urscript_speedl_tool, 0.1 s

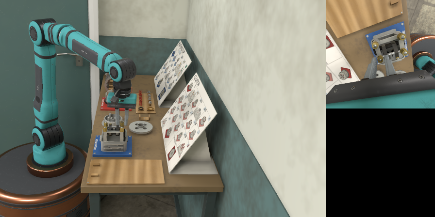R -125 658 1211, 0 100 -1, -100 0 0, 22. Camera 776, 3 44 90, 100 -7 0

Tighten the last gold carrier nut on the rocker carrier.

speedl(in_tool([0.000, 0.000, 0.000, 0.00, 0.00, 0.00]), a=5)
rq_move(204)
